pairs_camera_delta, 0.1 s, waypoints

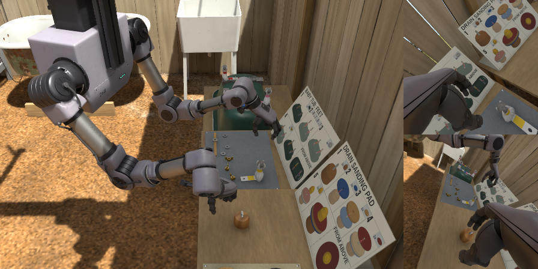R 55 228 1187, 3 80 61, 49 -54 69, 53, tips 15 13 124, 23 80 125, 5 80 125, -11 40 66, -27 38 60. L 260 1 1479, 3 79 61, -96 -15 24, 52, tips 15 -13 124, 23 -80 125, 5 -80 125, -11 -41 66, -27 -38 59. Base. Camera 1111, -3 -80 -60

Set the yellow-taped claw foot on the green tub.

R: position x=+2 y=-1 z=+1 rotation rx=+0.3 ry=-0.1 rz=+0.0 grip=-1 thumb thumb_x=+0 thumb_y=+0 thumb_z=+0 middle middle_x=+0 middle_y=-1 middle_z=+0 ring ring_x=+0 ring_y=+0 ring_z=+0 little little_x=+0 little_y=+0 little_z=-1 | L: position x=+3 y=-2 z=+0 rotation rx=-0.5 ry=+0.8 rz=-0.1 grip=-1 thumb thumb_x=+0 thumb_y=+0 thumb_z=+0 middle middle_x=+0 middle_y=+1 middle_z=+0 ring ring_x=+0 ring_y=+0 ring_z=+0 little little_x=+0 little_y=+0 little_z=+0 | base forward=-10 left=-17 turn_left=-2.5
